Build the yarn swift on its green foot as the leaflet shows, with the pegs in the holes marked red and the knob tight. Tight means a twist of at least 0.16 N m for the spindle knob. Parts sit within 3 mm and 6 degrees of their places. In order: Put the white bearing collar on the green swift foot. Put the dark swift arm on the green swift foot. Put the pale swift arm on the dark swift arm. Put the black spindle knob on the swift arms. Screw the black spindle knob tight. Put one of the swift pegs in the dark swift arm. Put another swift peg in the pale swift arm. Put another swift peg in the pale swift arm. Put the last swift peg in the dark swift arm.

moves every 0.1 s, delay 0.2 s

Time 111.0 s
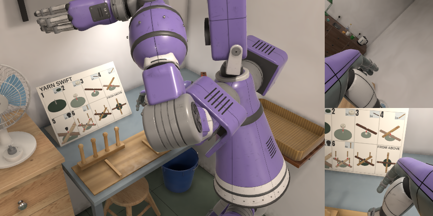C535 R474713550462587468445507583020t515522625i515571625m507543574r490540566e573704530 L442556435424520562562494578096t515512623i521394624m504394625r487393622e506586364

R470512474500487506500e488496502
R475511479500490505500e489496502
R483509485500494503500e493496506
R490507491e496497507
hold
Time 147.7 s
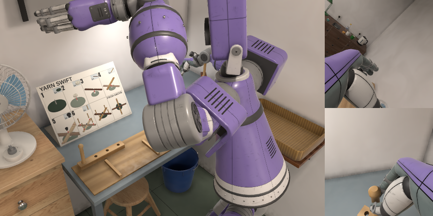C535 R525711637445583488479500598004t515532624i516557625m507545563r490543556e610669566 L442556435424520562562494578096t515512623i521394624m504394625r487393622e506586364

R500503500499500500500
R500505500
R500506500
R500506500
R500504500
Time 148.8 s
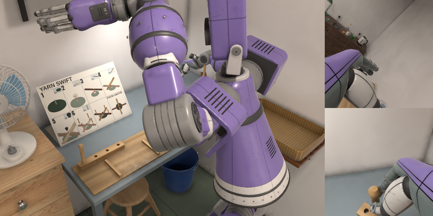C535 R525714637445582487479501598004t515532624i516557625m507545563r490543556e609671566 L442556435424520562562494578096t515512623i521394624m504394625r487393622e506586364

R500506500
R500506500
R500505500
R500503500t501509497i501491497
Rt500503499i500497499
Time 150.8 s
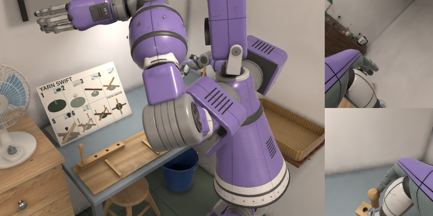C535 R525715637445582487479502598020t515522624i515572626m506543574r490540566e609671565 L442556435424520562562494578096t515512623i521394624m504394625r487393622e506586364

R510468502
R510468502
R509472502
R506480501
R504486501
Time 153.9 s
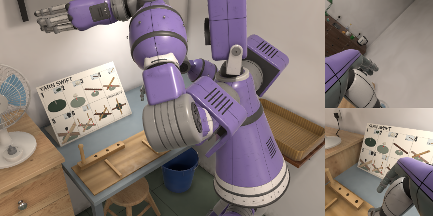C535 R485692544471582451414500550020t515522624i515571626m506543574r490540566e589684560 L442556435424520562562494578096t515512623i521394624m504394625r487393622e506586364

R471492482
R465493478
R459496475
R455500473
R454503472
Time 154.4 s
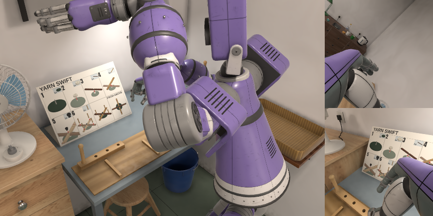C535 R473689537472582451414500550020t515522624i515571626m506543574r490540566e574686558 L442556435424520562562494578096t515512623i521394624m504394625r487393622e506586364

R455506473
R455510473
R456513473
R458517474e469490485
R459521476e472489485
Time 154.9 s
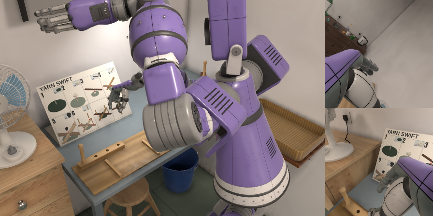C535 R449691523472582451413500550020t515522624i515571626m506543574r490540566e551686548 L442556435424520562562494578096t515512623i521394624m504394625r487393622e506586364

R462527479e475493480
R466532479
R471536483
R476538486
R484534490e489498486
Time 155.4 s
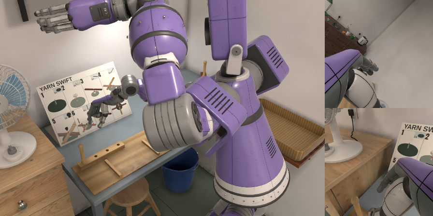C535 R429703511472583451413500550020t515522624i515571626m506543574r490540566e536682537 L442556435424520562562494578096t515512623i521394624m504394625r487393622e506586364

R489529494e492495494
R494521498e495495499
R497514499e497497499
R499507500
hold
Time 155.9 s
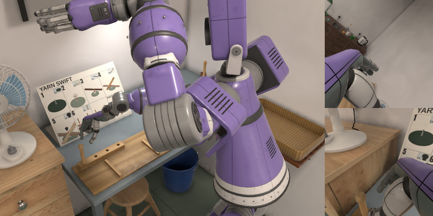C535 R421718506472583451414500550020t515522624i515571626m506543574r490540566e530680531 L442556435424520562562494578096t515512623i521394624m504394625r487393622e506586364

hold
R499502498
R498505495e496497499
R495508491e493494498
R493510490e491492496
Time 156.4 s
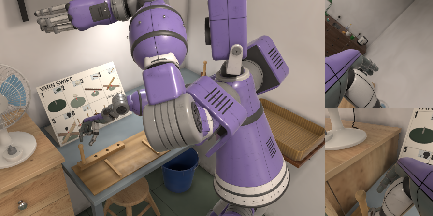C535 R420720505471582451414500550020t515522624i515571626m506543574r490540566e530680530 L442556435424520562562494578096t515512623i521394624m504394625r487393622e506586364

R493512488e490492493
R494510488t500502500i500496500e490491492
R496508491t500505500i500494500e492493493
R497504495i500494500e494495496
R498503497t500504500i500494500e496496499
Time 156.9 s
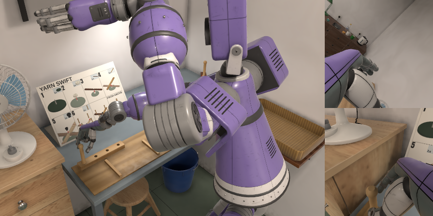C535 R417726500471582451414500550018t515523624i515570626m506543574r490540566e525676528 L442556434424520562562494578096t515512623i521394624m504394625r487393622e506586364

R499501499500501499500t500504500i501494500e497496502
Rt500504500i501494500e498496503
R500500500500500500500t500504500i501494500
Rt500504500i500494500
Rt500504500
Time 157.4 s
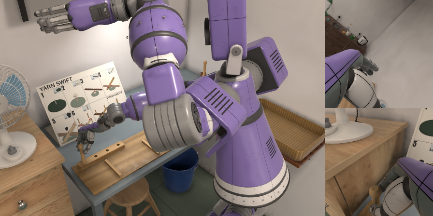C535 R416726499472583451414501551007t515530624i516560626m506543574r490540566e523673527 L442556435424520562562494578096t515512623i521394624m504394625r487393622e506586364

Rt500504499i500495498
Rt500508497i501490496m500500497r500500498
Rt501513496i503486495r500500497
Ri502488495m500500497e502504497
Rt501513496i502487495m500500497r500500497e504509492
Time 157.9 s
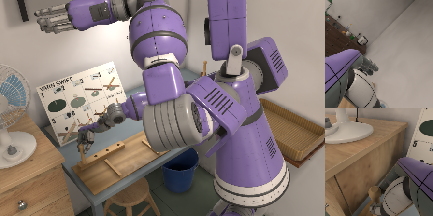C535 R416726499471582451414500551004t515531624i516557626m506544572r490540565e523673527 L442556435424520562562494578096t515512623i521394624m504394625r487393622e506586364

Rm500500497r500500497e505512488
Rm500500497e504512487
Rm500500497r500500497e504511486
Re504510485
Rm500500497r500501497e503508486
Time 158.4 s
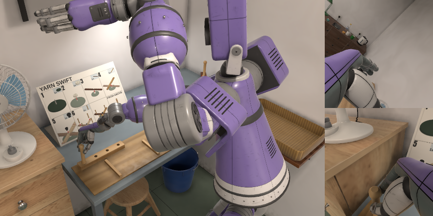C535 R416727499472582451414501551004t515532624i516557625m506544568r490540560e525677523 L442556435424520562562494578096t515512623i521394624m504394625r487393622e506586364

hold
R500500500m500500497
Rm500501498r500501499
hold
hold
R500497500r500501499
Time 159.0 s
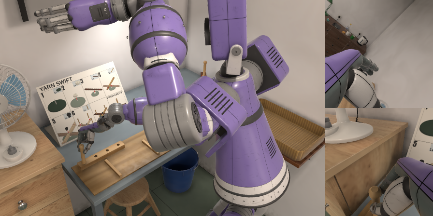C535 R416727499471582451414500551004t515532624i516557625m506545563r490542556e526681519 L442556435424520562562494578096t515512623i521394624m504394625r487393622e506586364

R500493500
R500487501e500496510
R501481502e500493517
R504475505e503495520
R509473510500501500500
R517474517500502500500
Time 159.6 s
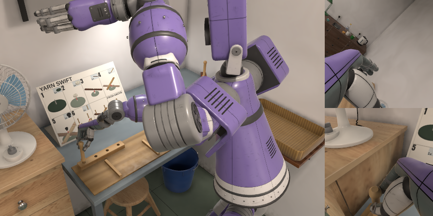C535 R416722499471583451414500551004t515532624i516557625m506545563r490543555e526679522 L442556434424520562562494578096t515512623i521394624m504394625r487393622e506586364

R523476523500503500500
R531481531500505499500
R535485535500507499500
R539490538500508500500
R542492538500508500500
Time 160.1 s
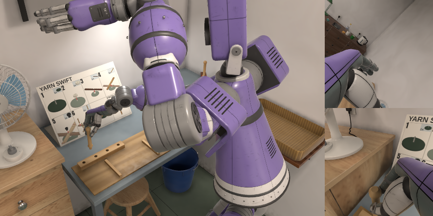C535 R426709509469583453417500555004t515532624i516557625m506545563r490543555e534683534 L442556435424520562562494578096t515512623i521394624m504394625r487393622e506586364

R543495537499508500500e540509526
R544495537499508499500
R544497537500508499500
R545497536500508499500
R545498534500508500500
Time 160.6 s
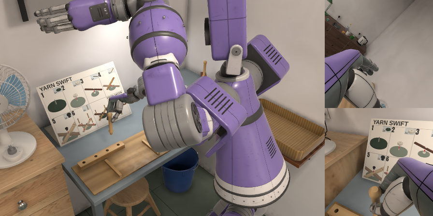C535 R447705528462582458426500567004t515532624i516557625m506545563r490543555e554688547 L442556435424520562562494578096t515512623i521394624m504394625r487393622e506587364

R546498534500509500500
R546498534500509500500e548494516
R546499533500508499500
R548499533500508499500
R549500531499508500500
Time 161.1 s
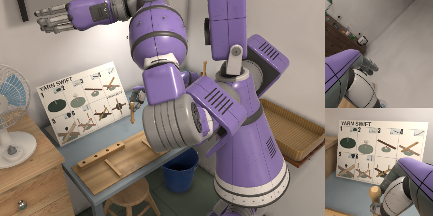C535 R470703546456583465437500578004t515532624i516557625m506545563r490543555e578689555 L442556435424520562562494578096t515512623i521394624m504394625r487393622e506587364

R548499529500508500500
R548500529500509500500
R550501530500509499500e554469506
R550501528500509499500e552462505
R548500526500508500500
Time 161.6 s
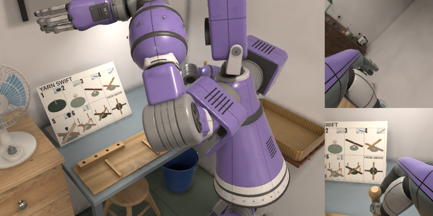C535 R495703562451583472449500586004t515532624i516557625m506545563r490543555e605681560 L442556435424520562562494578096t515512623i521394624m504394625r487393622e506586364

R547501524500508500500
R545502522500507500500e541473486
R545502521500507499500e537490474
R548503522500508499500
R552503523500509499500
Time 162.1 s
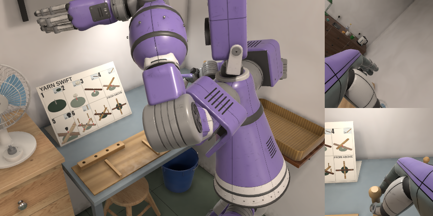C535 R519703575447582479462500592004t515532624i516557625m506545563r490543555e630662559 L442556435424520562562494578096t515512623i521394624m504394625r487393622e506587364

R555506523500509499500
R555506523500509500500
R552508520500508500500
R545510516500507500500e518489474
R539512513500505499500e514489479
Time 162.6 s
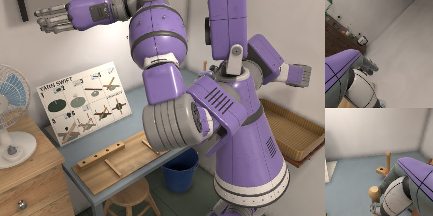C535 R546705587445583486476500597004t515532624i516557625m506545563r490543555e647660539 L442556435424520562562494578096t515512623i521394624m504394625r487393622e506586364

R530512510500504499500e509492486
R520510507e505496491
R510507504
R504505502
R501502500
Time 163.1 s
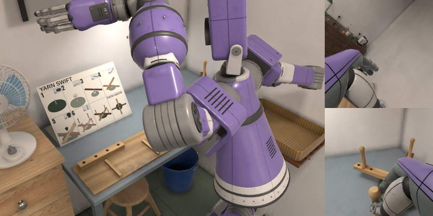C535 R563710593445583490484501599004t515532624i516557625m506545563r490543555e654656529 L442556435424520562562494578096t515512623i521394624m504394625r487393622e506586364

hold
hold
hold
R499500501
R499501501499500500500
R499502502498500500500
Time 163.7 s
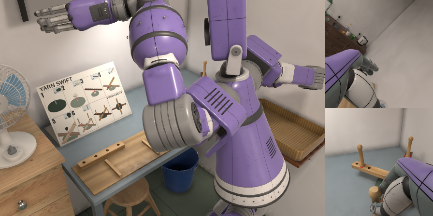C535 R565711593445583491484501599004t515532624i516557625m506545563r490543555e654656529 L442556435424520562562494578096t515512623i521394624m504394625r487393622e506587364

R499504502497501499500e498504503
R500506502e497509500
R500507501499500500500e497509498
R500506500t502513496i502488496m500500499e498507498
R499503500e500502499
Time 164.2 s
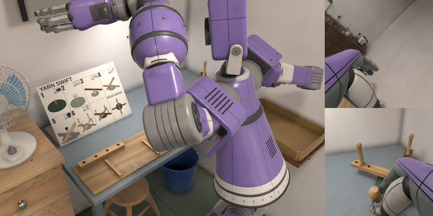C535 R564713594445583488485504599004t515532624i516557625m506545563r490543555e653657530 L442556434424520562562494578096t515512623i521394624m504394625r487393622e506586364

R500502500e499502500
hold
hold
hold
R500502499
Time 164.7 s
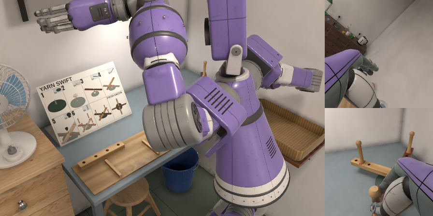C535 R564715594445583488484504599004t515532624i516557626m506545562r490543555e652659530 L442556435424520562562494578096t515512623i521394624m504394625r487393622e506587364

R500505500
R500507500
R500507500
R500506500
R500504500t501510498i501490497
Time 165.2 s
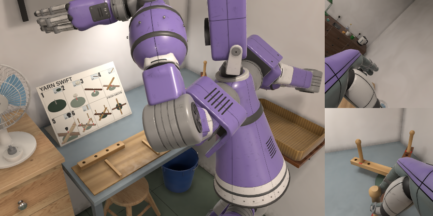C535 R564716594445583488484504599004t515532624i516557626m506545562r490543555e652660530 L442556435424520562562494578096t515512623i521394624m504394625r487393622e506587364

Rt500503499i500497499
Rt500499500i500501500
Rt500499500i500501500
Rt500498500i500502500
Rt500498500i499502500
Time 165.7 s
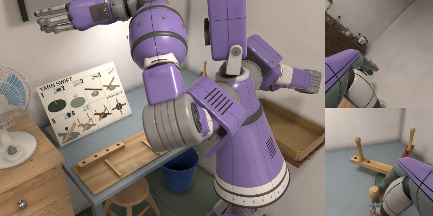C535 R564718594445583488484504599006t515531624i516558626m506545562r490543555e652661529 L442556435424520562562494578096t515512623i521394624m504394625r487393622e506587364

Rt500494500i499507500m500500502r500499502
Rt500491500i499512500r500499505
Rt500494500m500499507r500497506
Rt500498500m500499504r500498506
Rm500499507r500499505
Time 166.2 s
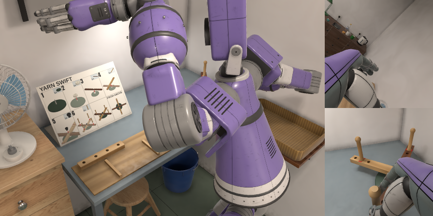C535 R564718594445583488484504599016t515525624i515566626m506545564r490542558e652661529 L442556435424520562562494578096t515512623i521394624m504394625r487393622e506587364

Ri500500499m500500505r500500504
R501498500m500500505
R503495501i500499500
R506491501
R508486502
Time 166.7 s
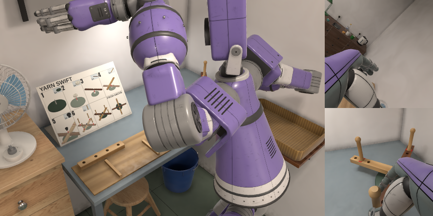C535 R564718594445583488484504599020t515522624i515572625m506543573r490540565e652661529 L442556435424520562562494578096t515512623i521394624m504394625r487393622e506587364

R511482502500501500500
R514478502500502500500t500498500i500502500e505498487
R517477501500505500500t500492500i500507500e503510478
R519477500500507500500t500487500i500513500e502512476
R523481498499510500500t500488500e503509474
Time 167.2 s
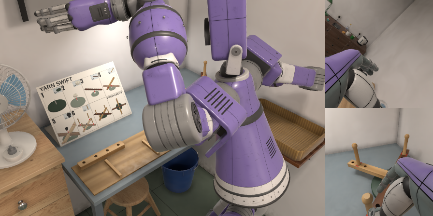C535 R568711595445583489485504599020t515523624i515572626m506543574r490540566e654657527 L442556435424520562562494578096t515512623i521394624m504394625r487393622e506586364

R525483497500513500500e500512472
R526486496500516500500e498516469
R529488496500518500500e497516468
R528489496500517500500
R526490496500516500500
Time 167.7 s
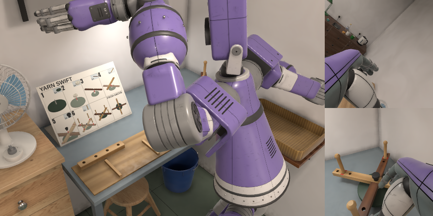C535 R581700594444583500506504600040t515509624i515585626m506544574r490540566e655663512 L442556435424520562562494578096t515512623i521394624m504394625r487393622e506586364

R523494497500514500500
R518494498500511500500
R513495499500508500500
R508497499500505500500
R504499499
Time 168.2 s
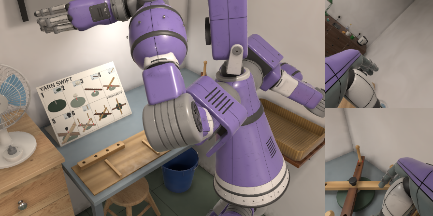C535 R593696593445583514530504595041t515508624i515585626m506544574r490540566e654667500 L442556435424520562562494578096t515512623i521394624m504394625r487393622e506586364

hold
R500500500
hold
hold
hold
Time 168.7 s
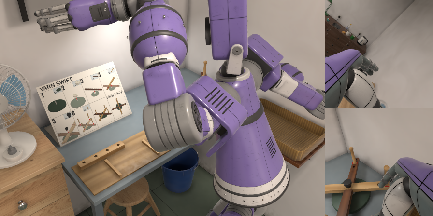C535 R596695593446583517536504593041t515508624i515585626m506544574r490540566e654667499 L442556435424520562562494578096t515512623i521394624m504394625r487393622e506586364

hold
hold
hold
hold
hold
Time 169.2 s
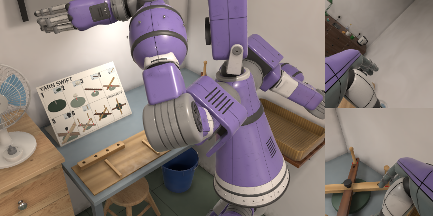C535 R596695593446583517536504593041t515508624i515585626m506544574r490540566e654667499 L442556435424520562562494578096t515512623i521394624m504394625r487393622e506586364

done
